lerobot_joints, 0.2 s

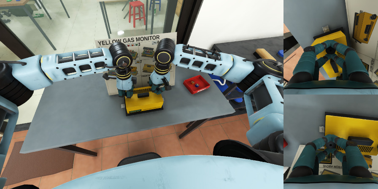R joints 75 47 -78 112 81 -95 -32, 433 -157 102, 0 0 -100, -10 100 0, 0, tips 20 -2 130, 19 4 130, -19 3 131, -19 -4 130. L joints 90 17 -95 95 -90 86 59, 432 -2 106, 0 1 -100, 94 -33 0, 0, tips 19 1 130, 19 -5 130, -19 -2 129, -19 4 130. Torso joints 683. Base. Head -11 56. Camera 123 -15 551, 55 -11 -83, -19 -98 0
{"right_j1.pos": 75.2, "right_j2.pos": 46.8, "right_j3.pos": -78.2, "right_j4.pos": 112.3, "right_j5.pos": 80.8, "right_j6.pos": -94.6, "right_j7.pos": -31.6, "right_grip.pos": 0, "right_thumb_x.pos": 19.6, "right_thumb_y.pos": -2.3, "right_thumb_z.pos": 129.6, "right_index_x.pos": 18.6, "right_index_y.pos": 3.9, "right_index_z.pos": 130.3, "right_middle_x.pos": -18.6, "right_middle_y.pos": 2.9, "right_middle_z.pos": 130.5, "right_ring_x.pos": -18.6, "right_ring_y.pos": -3.7, "right_ring_z.pos": 129.5, "left_j1.pos": 90.5, "left_j2.pos": 16.9, "left_j3.pos": -94.5, "left_j4.pos": 95.2, "left_j5.pos": -90.2, "left_j6.pos": 85.8, "left_j7.pos": 59.1, "left_grip.pos": 0, "left_thumb_x.pos": 19.2, "left_thumb_y.pos": 1.3, "left_thumb_z.pos": 129.9, "left_index_x.pos": 18.6, "left_index_y.pos": -4.9, "left_index_z.pos": 130.4, "left_middle_x.pos": -18.6, "left_middle_y.pos": -2.3, "left_middle_z.pos": 129.2, "left_ring_x.pos": -18.6, "left_ring_y.pos": 4.0, "left_ring_z.pos": 130.4, "t1.pos": 682.8, "forward.pos": 0.0, "left.pos": 0.0, "turn_left.pos": 0.0, "pan.pos": -10.9, "tilt.pos": 56.0}

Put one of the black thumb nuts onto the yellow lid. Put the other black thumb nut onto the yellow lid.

{"right_j1.pos": 73.6, "right_j2.pos": 46.6, "right_j3.pos": -76.6, "right_j4.pos": 112.0, "right_j5.pos": 80.0, "right_j6.pos": -95.4, "right_j7.pos": 4.9, "right_grip.pos": 0, "right_thumb_x.pos": 18.7, "right_thumb_y.pos": 5.6, "right_thumb_z.pos": 126.0, "right_index_x.pos": 18.6, "right_index_y.pos": -9.7, "right_index_z.pos": 123.0, "right_middle_x.pos": -18.6, "right_middle_y.pos": -11.1, "right_middle_z.pos": 123.0, "right_ring_x.pos": -18.6, "right_ring_y.pos": 8.3, "right_ring_z.pos": 123.4, "left_j1.pos": 90.3, "left_j2.pos": 16.8, "left_j3.pos": -94.5, "left_j4.pos": 95.0, "left_j5.pos": -90.2, "left_j6.pos": 85.9, "left_j7.pos": 78.9, "left_grip.pos": 0, "left_thumb_x.pos": 18.2, "left_thumb_y.pos": -5.7, "left_thumb_z.pos": 125.9, "left_index_x.pos": 18.6, "left_index_y.pos": 8.4, "left_index_z.pos": 123.1, "left_middle_x.pos": -18.6, "left_middle_y.pos": 7.7, "left_middle_z.pos": 123.2, "left_ring_x.pos": -18.6, "left_ring_y.pos": -9.8, "left_ring_z.pos": 123.1, "t1.pos": 683.3, "forward.pos": 0.1, "left.pos": -0.1, "turn_left.pos": 0.0, "pan.pos": -11.0, "tilt.pos": 56.0}
